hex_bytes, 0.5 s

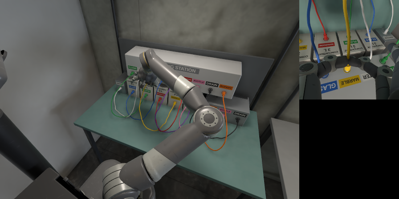R -30 568 839, -7 85 52, -90 -29 34, 0, tips 0 -14 158, 30 94 176, 0 6 161, -30 95 177. Base. Camera 1648, -1 65 76, 100 2 0

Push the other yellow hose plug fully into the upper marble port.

73D7F598C7ED8B77BEFFF8007E681A8008008008008328348007F47FF800800800
